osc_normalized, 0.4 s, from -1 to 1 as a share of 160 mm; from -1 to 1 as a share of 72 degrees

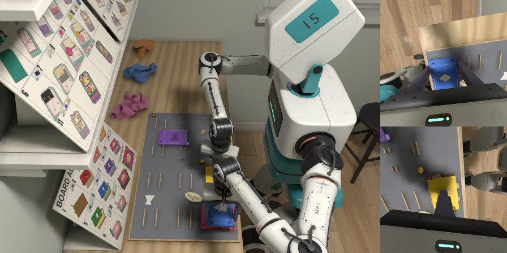R 323 72 837, 0 0 -100, -95 30 0, 0. L 321 270 873, 0 0 -100, 100 1 0, 88. Base. Camera 417 828 1863, 1 -70 -71, -100 -2 1

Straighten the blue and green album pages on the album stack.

[-0.004, -0.004, 0.055, 0.000, 0.000, 0.000, 1.00, 0.000, 0.000, 0.000, 0.000, 0.000, 0.000, -0.19, 0.000, 0.000, 0.000]
